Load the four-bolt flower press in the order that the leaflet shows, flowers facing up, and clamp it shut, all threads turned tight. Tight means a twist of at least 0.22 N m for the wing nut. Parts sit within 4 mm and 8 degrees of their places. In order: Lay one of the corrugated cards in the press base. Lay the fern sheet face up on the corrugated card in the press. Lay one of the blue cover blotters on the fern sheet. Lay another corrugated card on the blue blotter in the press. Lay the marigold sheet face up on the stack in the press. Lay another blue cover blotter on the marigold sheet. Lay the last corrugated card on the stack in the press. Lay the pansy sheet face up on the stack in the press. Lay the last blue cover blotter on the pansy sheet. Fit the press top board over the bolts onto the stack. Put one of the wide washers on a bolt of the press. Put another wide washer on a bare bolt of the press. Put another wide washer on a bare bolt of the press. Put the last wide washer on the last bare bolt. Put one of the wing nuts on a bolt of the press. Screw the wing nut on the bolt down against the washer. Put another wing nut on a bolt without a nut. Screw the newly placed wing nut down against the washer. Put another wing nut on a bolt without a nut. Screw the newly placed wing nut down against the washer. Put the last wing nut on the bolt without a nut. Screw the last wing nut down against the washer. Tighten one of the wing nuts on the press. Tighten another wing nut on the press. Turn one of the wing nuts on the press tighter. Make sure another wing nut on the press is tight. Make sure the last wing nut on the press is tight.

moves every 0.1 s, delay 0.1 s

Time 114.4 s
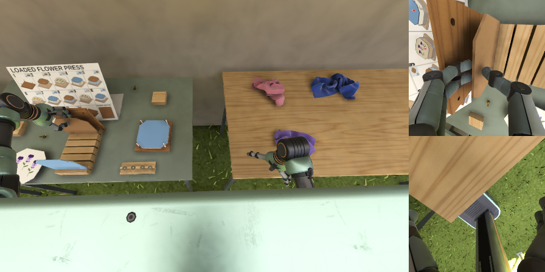C563 R569678299501600500577500436126t500402630i512596633m488596632e580624220 L342662350499593537502537407014t500517646i512486646m488486646e381597259

Lt500494499i500504500m500504500
Lt500496500i500504500m500504500
Lt500496500i500504500m500504500
Lt500501500i500505500m500504500
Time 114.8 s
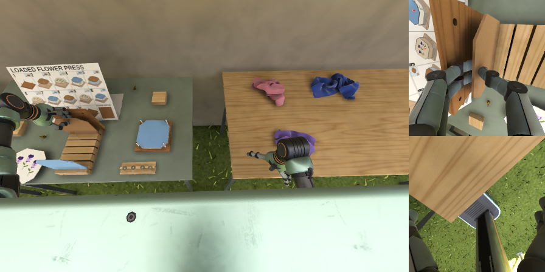C563 R569678299501600500577500436126t500402630i512596633m488596632e580624220 L342662350499593537502537407004t500510645i512489646m488489646e381597259

Lt500496498i500503499m500503499
Lt500490495i500507497m500507497
Lt500484492i500509495m500509495
Lt500486493i500509495
Lt500486493i500510495m500510495
Lt500487494
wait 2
L500493501490500500500
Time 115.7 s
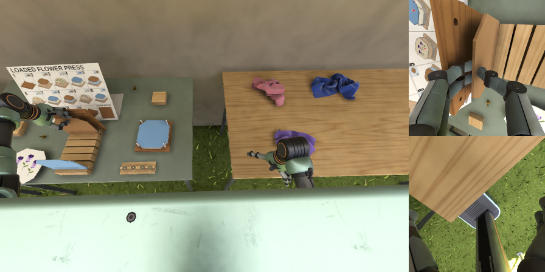C563 R569678299501600500577500436126t500402630i512596633m488596632e580624220 L342662350499593537502537407000t500508644i512492646m488492646e381597259

L500486502480500500500
L502484504479500500500
L502485503481500500500
L503484501483500500500
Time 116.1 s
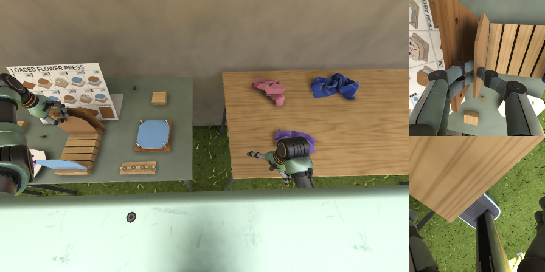C563 R569678299501600500577499436126t500402630i512596633m488596632e580624220 L341657351500599513502513401000t500508644i512492646m488492645e385593275

L512483499489500500500
L521484498
L526485497
L537488498
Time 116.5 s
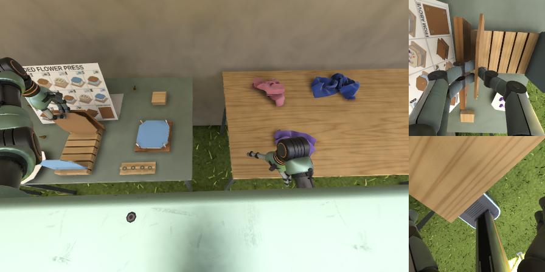C563 R569678299501600500577500436126t500402630i512596633m488596632e580624219 L347651351500600500502500400000t500509645i512492645m488492645e389589283

L549492500
L556494500
L558494500
L557491498504500499500
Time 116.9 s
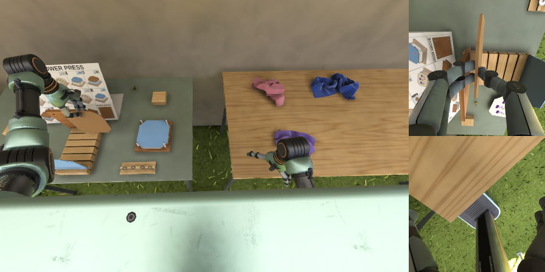C563 R569678299501600500577500436126t500402630i512596633m488596632e580624220 L368648351499600500502500400000t500509645i512492645m488492645e392599276

L556487494509500499500
L552485489514500500500
L547483487518500500500
L547487486521500500500
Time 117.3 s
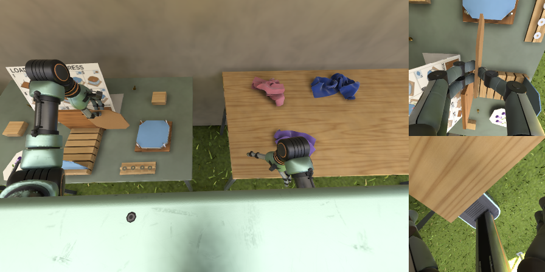C563 R569678299501600500577500436126t500402630i512596633m488596632e580624220 L392643349499599516502516401000t500509645i512492645m488492645e396609266

L552494485524501499500
L555504485526501499500
L555513485526501499500
L553521486525501499500
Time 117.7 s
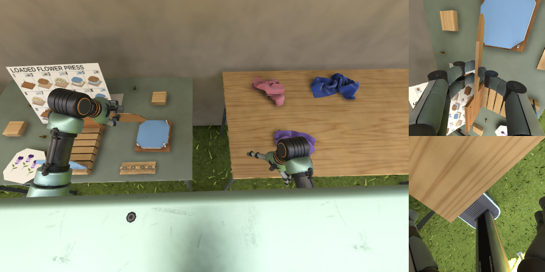C563 R569678299501600500577500436126t500402630i512596633m488596632e580624220 L414642344499586550501550414000t500509645i512492645m488492645e399617244

L549524487524500500500t500486493m500508497
L538521488519500501500
L518509493509500501500
L504503499503500500500
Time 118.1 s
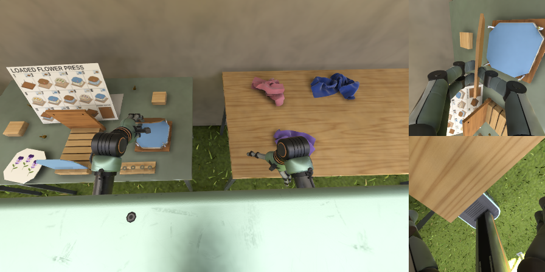C563 R569678299501600500577500436126t500402630i512596633m488596632e579624221 L431650340499569573501573431000t500508645i512492645m488492645e428627220

hold
hold
L498514501
L497528503
